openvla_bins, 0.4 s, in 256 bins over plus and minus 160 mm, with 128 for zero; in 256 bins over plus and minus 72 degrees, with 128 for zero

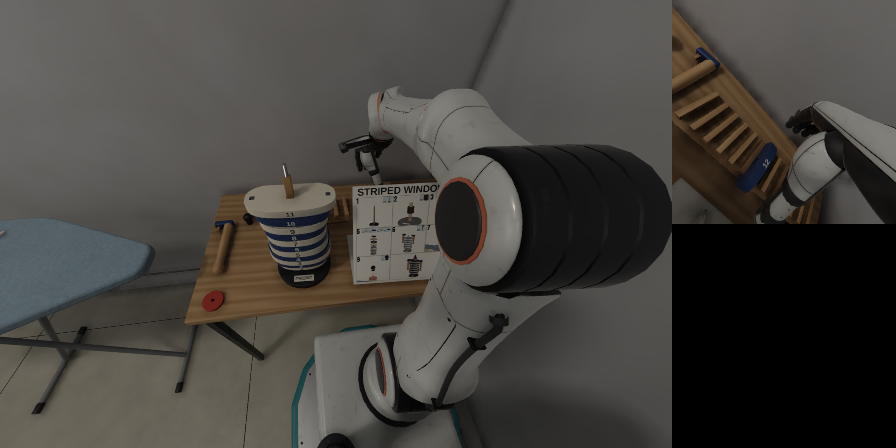R 119 -153 771, 22 68 70, -24 -65 72, 136, tips 21 -22 172, 30 155 174, 6 155 175, -18 156 169, -40 153 142. Base. Camera 647, 0 -64 -76

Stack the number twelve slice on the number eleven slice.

129 130 130 128 128 129 255 128 128 128 128 128 128 128 128 128 128 128 128 128 128 128 128 128 128
